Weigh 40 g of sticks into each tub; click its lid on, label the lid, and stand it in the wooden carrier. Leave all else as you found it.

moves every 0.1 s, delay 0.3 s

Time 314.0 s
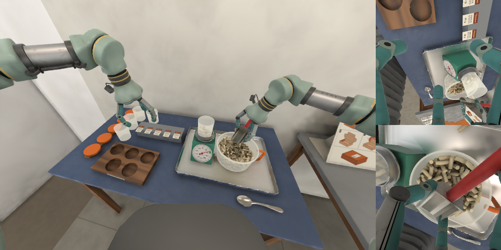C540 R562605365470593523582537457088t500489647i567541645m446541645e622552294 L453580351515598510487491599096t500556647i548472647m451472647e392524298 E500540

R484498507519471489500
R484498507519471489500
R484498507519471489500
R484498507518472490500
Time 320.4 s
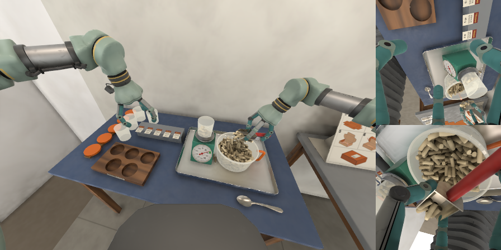C540 R571606359457590507526520406088t500489647i567541645m446542645e625550290 L453580351515598510487491599096t500556647i548472647m451472647e392525298 E500540

hold
hold
hold
hold
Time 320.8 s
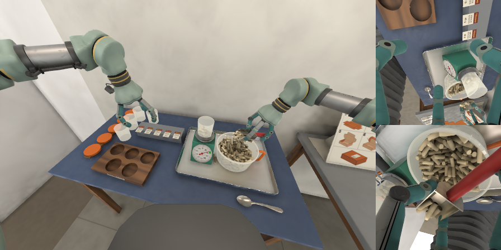C540 R571606359457590507526520406088t500489647i567541645m446542645e625550290 L453580351515598510487491599096t500556647i548472647m451472647e392525298 E500540

hold
hold
hold
hold
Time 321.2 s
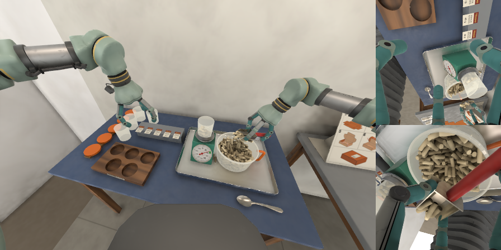C540 R571606359457590507526520406088t500489647i567541645m446542645e625550290 L453580351515598510487491599096t500556647i548472647m451472647e392525298 E500540

hold
hold
hold
hold
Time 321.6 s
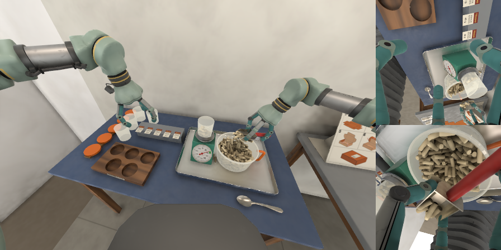C540 R571606359457590507526520406088t500489647i567541645m446542645e625550290 L453580351515598510487491599096t500556647i548472647m451472647e392525298 E500540

hold
hold
hold
hold
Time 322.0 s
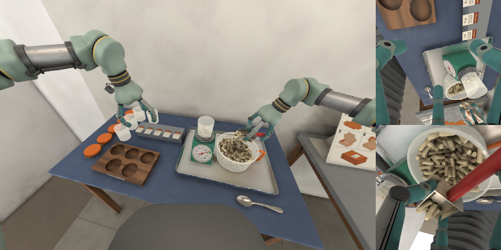C540 R571606359457590507526520406088t500489647i567541645m446542645e625550290 L453580351515598510487491599096t500556647i548472647m451472647e392525298 E500540

hold
hold
hold
hold
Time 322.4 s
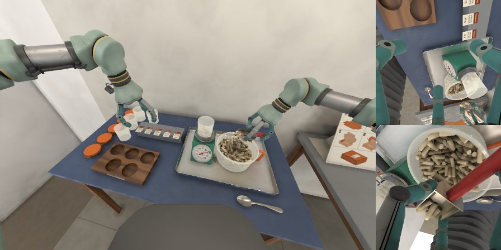C540 R571606359457590507526520406088t500489647i567541645m446542645e625550290 L453580351515598510487491599096t500556647i548472647m451472647e392525298 E500540

hold
hold
hold
hold
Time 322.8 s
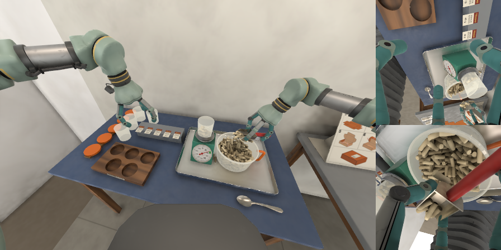C540 R571606359457590507526520406088t500489647i567541645m446542645e625550290 L453580351515598510487491599096t500556647i548472647m451472647e392525298 E500540

hold
hold
hold
hold
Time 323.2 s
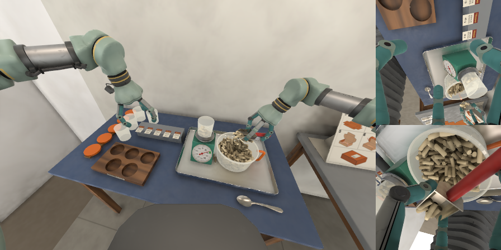C540 R571606359457590507526520406088t500489647i567541645m446542645e625550290 L453580351515598510487491599096t500556647i548472647m451472647e392525298 E500540

hold
hold
hold
hold
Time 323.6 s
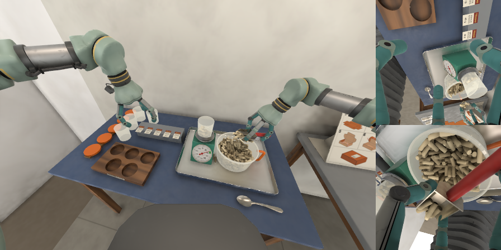C540 R571606359457590507526520406088t500489647i567541645m446542645e625550290 L453580351515598510487491599096t500556647i548472647m451472647e392525298 E500540

hold
R493490502
R486481507500499500500
R473475515500497500500
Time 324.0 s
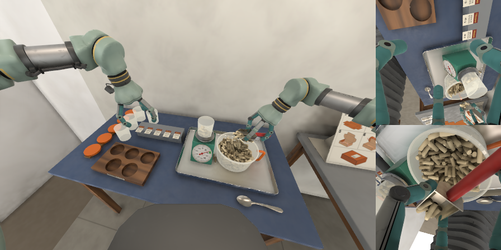C540 R571606359457590507526520406088t500489647i567541645m446542645e625550290 L453580351515598510487491599096t500556647i548472647m451472647e392525298 E500540

R463475522500495499500
R455477526500494499500
R452478528500495499500
R452479528500495500500
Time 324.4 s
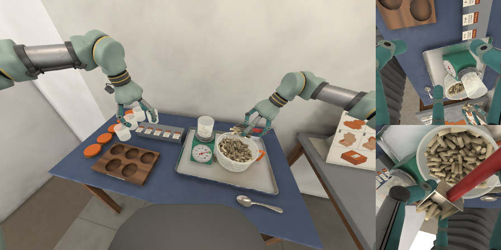C540 R566601362457590506528520406088t500489647i567541645m446542645e622548293 L453580352515598511487491599096t500556647i548472647m451472647e391525298 E500540

R454480527500495500500
R459481524500495500500
R464483519501496498500
R471484511505495487500
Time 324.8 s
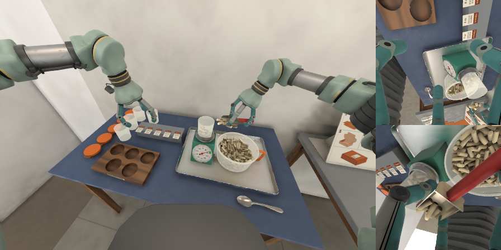C540 R551594372458590503534519408088t500489647i567541645m446542645e609544304 L453580351515598510487491599096t500556647i548472647m451472647e392525298 E500540

R477485504509494475500
R481484498513495465500
R484484495514497462500
R486484494515499462500
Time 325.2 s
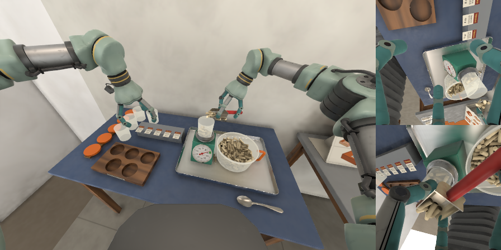C540 R539589378464593503541518411088t500489647i567541645m446542645e594540313 L453580351515598510487491599096t500556647i548472647m451472647e392524298 E500540

R488485494514500464500
R491487495512500468500
R493489496510500473500
R494491496508500478500
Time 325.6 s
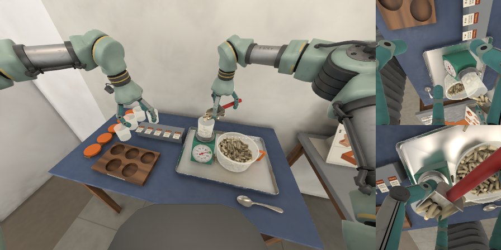C540 R535584378506598518551512415088t500489647i567541645m446542645e580525314 L453580351515598511487491599096t500556647i548472647m451472647e392524298 E500540

R493492495507500481500
R492492495507500482500
R492492495507500483500
R494494496505500488500
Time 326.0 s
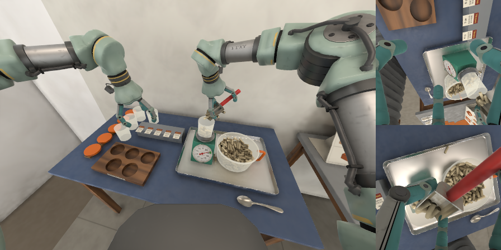C540 R533580377536589529554506416088t500489647i567541645m446542645e565516313 L453580351515598510487491599096t500556647i548472647m451472647e392525298 E500540

hold
hold
hold
hold
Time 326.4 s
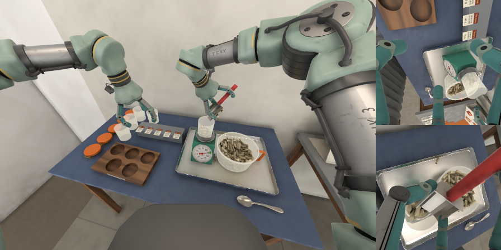C540 R531578376551578535555502416088t500489647i567541645m446542645e554513312 L453580351515598510487491599096t500556647i548472647m451472647e392525298 E500540

hold
R501499498
hold
R502499498
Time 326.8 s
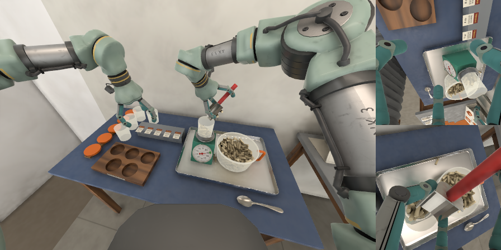C540 R530578376551578535555502416088t500489647i567541645m446542645e553513312 L453580351515598510487491599096t500556647i548472647m451472647e392524298 E500540

R502499498
hold
hold
hold
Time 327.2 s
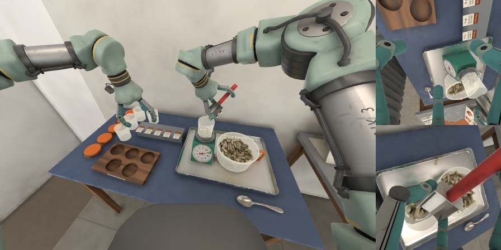C540 R531578376551578535555502416088t500489647i567541645m446542645e553513312 L453580351515598510487491599096t500556647i548472647m451472647e392525298 E500540

hold
hold
hold
hold
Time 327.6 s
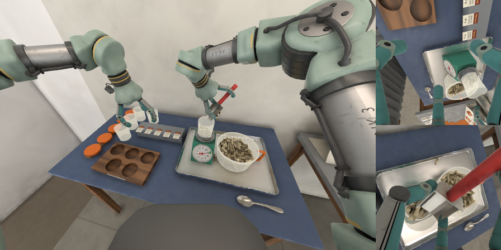C540 R531578376551578535555502416088t500489647i567541645m446542645e554513312 L453580351515598510487491599096t500556647i548472647m451472647e392525298 E500540

hold
hold
hold
hold
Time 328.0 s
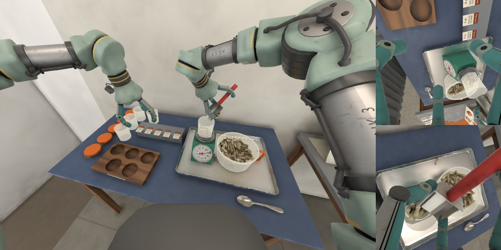C540 R531578376551578535555502416088t500489647i567541645m446542645e554513312 L453580351515598510487491599096t500556647i548472647m451472647e392525298 E500540

hold
hold
hold
hold
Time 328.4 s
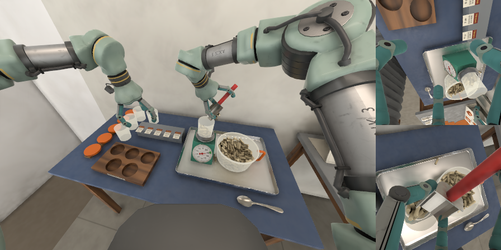C540 R531578376551578535555502416088t500489647i567541645m446542645e554513312 L453580351515598510487491599096t500556647i548472647m451472647e392525298 E500540

hold
hold
hold
hold
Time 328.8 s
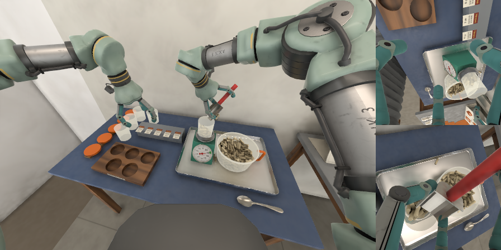C540 R531578376551578535555502416088t500489647i567541645m446542645e554513312 L453580351515598510487491599096t500556647i548472647m451472647e392525298 E500540

hold
hold
hold
hold
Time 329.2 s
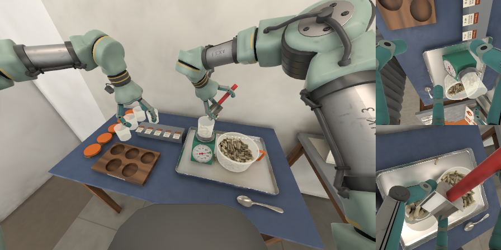C540 R531578376551578535555502416088t500489647i567541645m446542645e554513312 L453580351515598510487491599096t500556647i548472647m451472647e392525298 E500540

hold
hold
hold
hold
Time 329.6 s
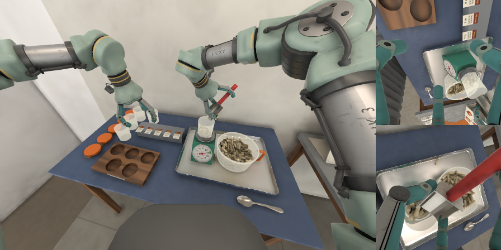C540 R531578376551578535555502416088t500489647i567541645m446542645e554513312 L453580351515598510487491599096t500556647i548472647m451472647e392525298 E500540

hold
hold
hold
hold
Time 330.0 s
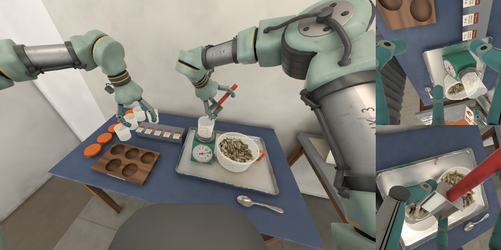C540 R531578376551578535555502416088t500489647i567541645m446542645e554513312 L453580351515598510487491599096t500556647i548472647m451472647e392525298 E500540

hold
hold
hold
hold
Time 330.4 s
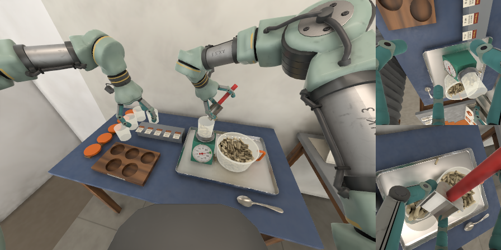C540 R531578376551578535555502416088t500489647i567541645m446542645e554513312 L453580351515598510487491599096t500556647i548472647m451472647e392525298 E500540

hold
hold
hold
hold
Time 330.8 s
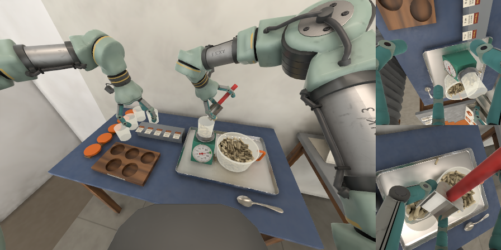C540 R531578376551578535555502416088t500489647i567541645m446542645e554513312 L453580351515598510487491599096t500556647i548472647m451472647e392525298 E500540

hold
hold
hold
hold
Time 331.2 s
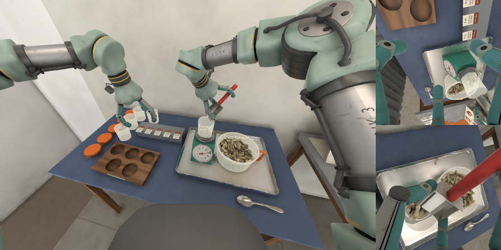C540 R531578376551578535555502416088t500489647i567541645m446542645e554513312 L453580351515598510487491599096t500556647i548472647m451472647e392525298 E500540

hold
hold
hold
hold
